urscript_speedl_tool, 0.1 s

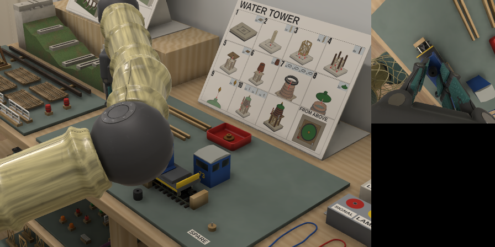R -140 608 1214, 0 100 0, 98 0 -18, 28. Camera 734, 0 46 89, 100 1 0

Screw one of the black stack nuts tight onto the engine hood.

speedl(in_tool([0.000, 0.000, 0.000, 0.04, -0.07, -0.04]), a=5)
rq_move(255)
